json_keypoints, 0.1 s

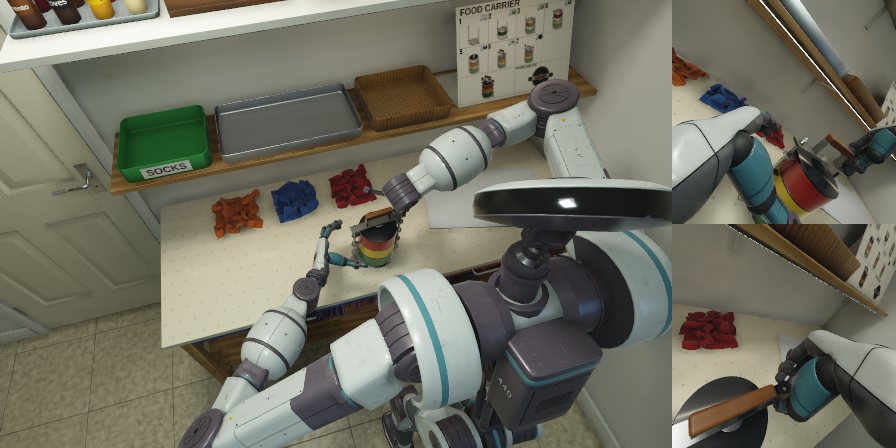R 535 -3 1020, -1 -1 -100, 74 -67 0, 19, tips 22 38 153, 34 76 154, 9 78 155. L 497 177 958, 19 -95 -25, -98 -20 0, 119, tips 21 30 142, 30 -146 143, 6 -147 144. Base. Camera -160 389 2036, 56 -14 -81, -27 -96 -2
{"right": {"points": [535.9, -2.0, 1139.7, 520.4, 10.1, 1019.7, 549.3, -16.3, 1019.7], "thumb": [21.6, 37.6, 153.1], "index": [34.1, 76.3, 154.2], "middle": [9.0, 78.0, 154.7]}, "left": {"points": [473.4, 290.4, 988.1, 428.7, 162.7, 957.7, 564.9, 190.8, 957.5], "thumb": [21.2, 30.3, 142.2], "index": [29.8, -146.2, 143.1], "middle": [5.8, -147.0, 144.2]}, "base": [0.0, 0.0, 0.000]}

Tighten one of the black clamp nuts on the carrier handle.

{"right": {"points": [536.0, -3.0, 1139.5, 525.8, 4.3, 1019.6, 543.9, -12.1, 1019.5], "thumb": [23.4, 63.0, 145.0], "index": [32.1, 65.4, 151.2], "middle": [8.2, 64.9, 149.5]}, "left": {"points": [482.4, 256.7, 978.5, 438.0, 129.1, 947.4, 574.1, 157.3, 947.7], "thumb": [21.4, 30.4, 142.4], "index": [29.8, -145.4, 143.0], "middle": [5.7, -147.1, 144.2]}}
